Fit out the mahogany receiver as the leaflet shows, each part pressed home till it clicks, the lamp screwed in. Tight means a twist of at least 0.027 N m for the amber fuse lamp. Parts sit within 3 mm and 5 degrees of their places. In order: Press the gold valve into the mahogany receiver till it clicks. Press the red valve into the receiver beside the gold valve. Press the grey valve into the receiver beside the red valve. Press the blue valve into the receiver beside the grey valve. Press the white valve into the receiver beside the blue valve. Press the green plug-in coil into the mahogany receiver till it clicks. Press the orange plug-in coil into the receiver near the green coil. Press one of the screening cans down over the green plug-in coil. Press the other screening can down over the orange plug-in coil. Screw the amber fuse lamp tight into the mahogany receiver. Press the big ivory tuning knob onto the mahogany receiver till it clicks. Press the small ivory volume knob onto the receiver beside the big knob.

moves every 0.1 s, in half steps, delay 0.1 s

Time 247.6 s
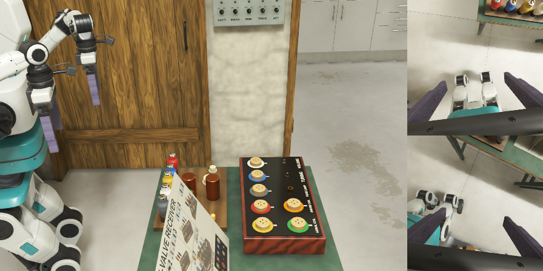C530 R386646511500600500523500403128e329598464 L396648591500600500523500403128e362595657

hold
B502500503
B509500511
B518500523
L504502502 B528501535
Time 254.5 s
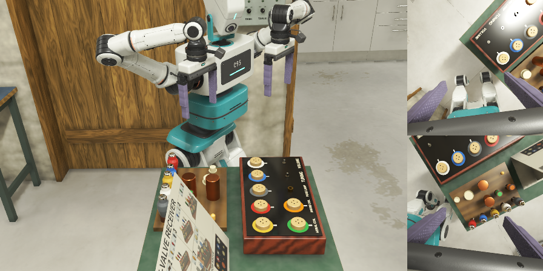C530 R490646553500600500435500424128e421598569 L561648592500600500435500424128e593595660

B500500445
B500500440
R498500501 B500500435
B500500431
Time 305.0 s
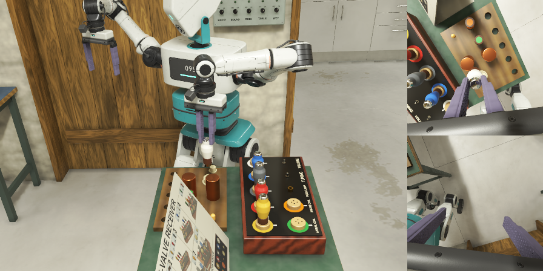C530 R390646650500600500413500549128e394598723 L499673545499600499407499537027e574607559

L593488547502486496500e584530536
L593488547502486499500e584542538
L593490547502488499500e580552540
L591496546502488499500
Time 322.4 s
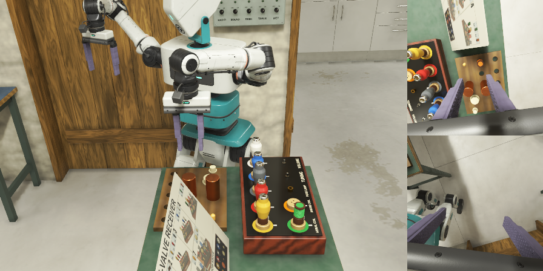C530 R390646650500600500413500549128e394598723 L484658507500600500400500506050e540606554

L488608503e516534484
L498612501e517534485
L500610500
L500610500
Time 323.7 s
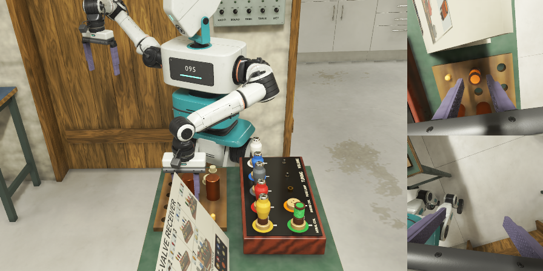C530 R390646650500600500413500549128e394598723 L480707508500600500400500506050e543625546

L499534498
L499542498
L499536498
L500522500
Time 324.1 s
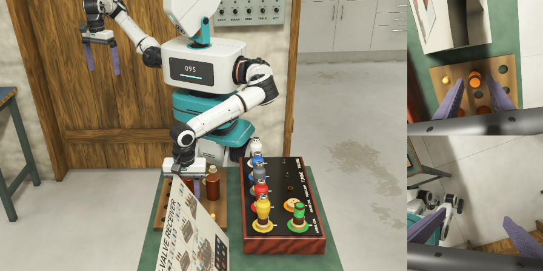C530 R390646650500600500413500549128e394598723 L480713508500600501400500506050e542628546

hold
hold
L501500502499500498460
L500500500499500498460
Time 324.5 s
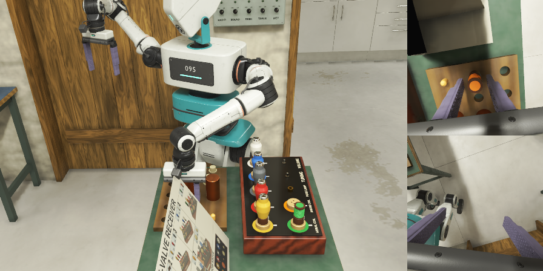C530 R390646650500600500413500549128e394598723 L480715508500600500400500506050e542629546

L498498501500500500460
L500500500500500500460
L500500500500500500490
L500500500500500500490
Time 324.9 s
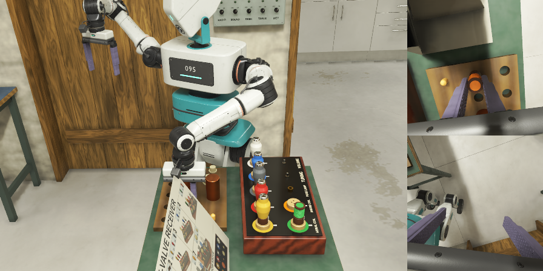C530 R390646650500600500413500549128e394598723 L480715508500600500400500506030e542629546

L500500500500500500490
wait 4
L500478500
L500452500e503472505
L500428500e505460509
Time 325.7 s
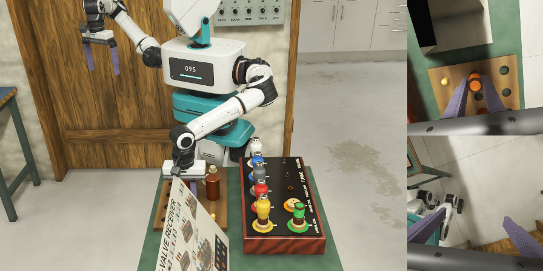C530 R390646650500600500413500549128e394598723 L480714508500600500400500506030e542629546

L500416500
L500412500
L501410502
L503410501
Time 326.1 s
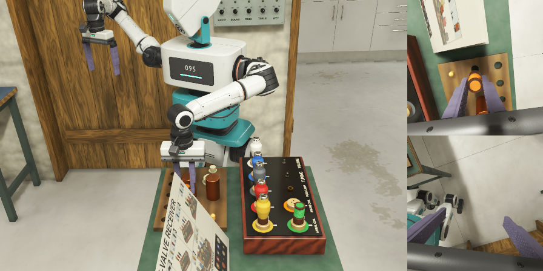C530 R390646650500600500413500549128e394598723 L480694508500600500400500506030e543620548

L504410500500496500500
L516414500500474500500
L529418499500448500500e513458518
L546426498500418500500e526458520
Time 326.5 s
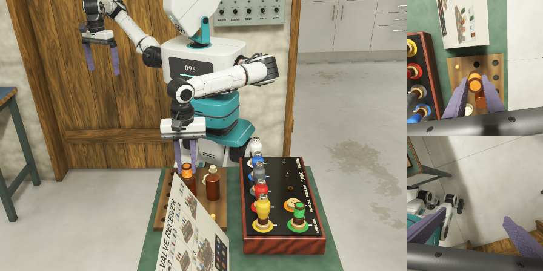C530 R390646650500600500413500549128e394598723 L481677508500600500400500498030e543613550

L559438497500396500500e539464519
L572456496500386500500e552472517
L583470494500382500500e561478517
L586482495501382502500e566484516
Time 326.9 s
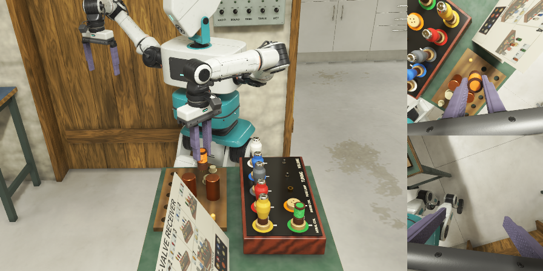C530 R390646650500600500413500549128e394598723 L496663507500600499434499425030e552605554

L588490496503382501500e565490519
L590494498502382499500e567506514
L588496496500382500500
L588496496500384500500e565516515
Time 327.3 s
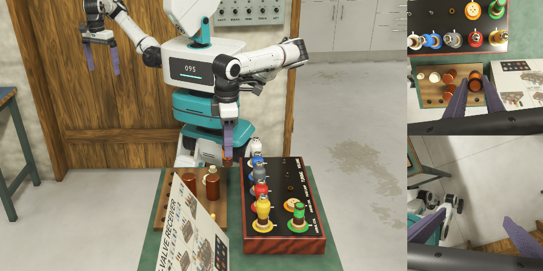C530 R390646650500600500413500549128e394598723 L515660507500600500517500402030e567603558

L590496495502384499500e559518516
L590496495502382499500e554512519
L588496496501382497500e552520517
L590496498501382497500
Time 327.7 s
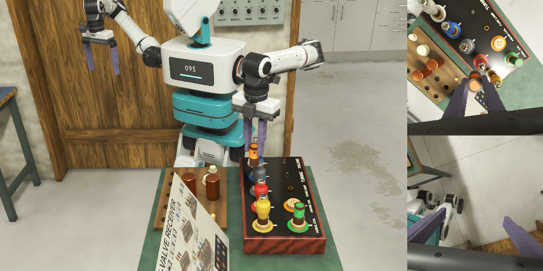C530 R390646650500600500413500549128e394598723 L535660505499600500587501451030e580607562

L588498496500382500500
L587502494500382500500e544528518
L586514495501382497500
L572538496501382497500
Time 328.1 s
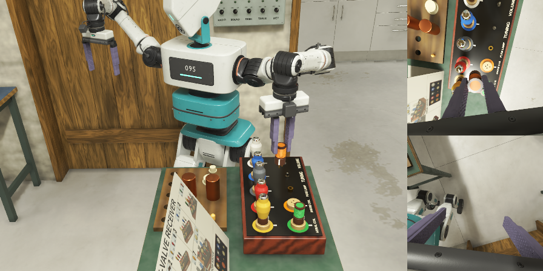C530 R390646650500600500413500549128e394598723 L554660505499600500593501537030e591612566

L555560498500384500500e537546511
L531576498500384500500e530550508
L513586499500382500500e523548503
L502590499500382500500e517544501
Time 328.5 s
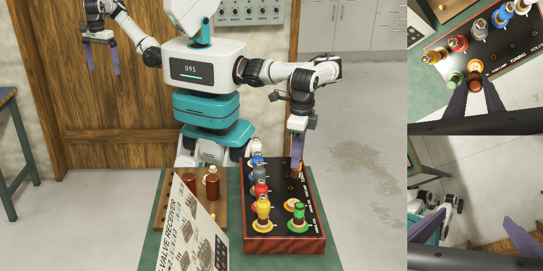C530 R390646650500600500413500549128e394598723 L565674504500600500531500595030e599622569

L500586500500386500500e512538500
L500570500500406500500e511532503
L498552501500432500500e505518501
L500528500500464500500
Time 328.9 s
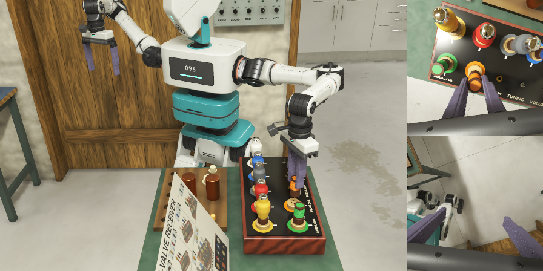C530 R390646650500600500413500549128e394598723 L565691504500600500457500590030e602630569

hold
L500498500
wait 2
L500502500
L500504500500498500500
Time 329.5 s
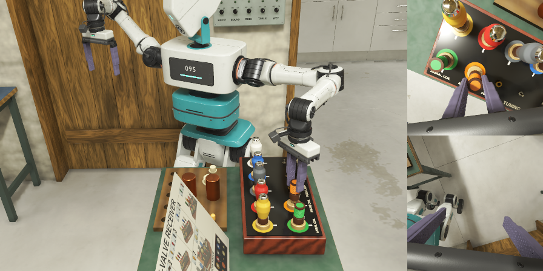C530 R390646650500600500413500549128e394598723 L565693504500600500448500585030e602631569

L500506500
L500508500
L500510500
L500510500
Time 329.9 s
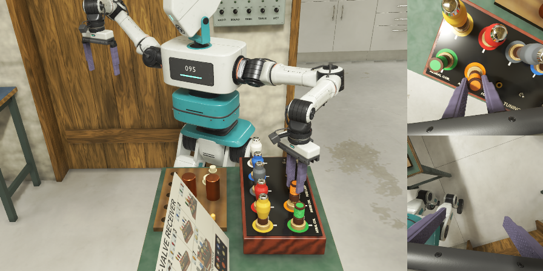C530 R390646650500600500413500549128e394598723 L565694504500600500447500585030e602631569

L500510500
L500510500
L500510500
L500510500
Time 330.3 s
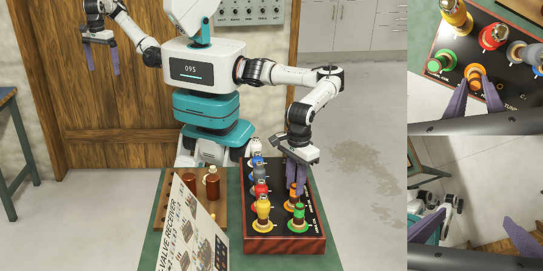C530 R390646650500600500413500549128e394598723 L565697504500600500447500585030e602632569

L500510500
L500514500
L500520500
L500524500
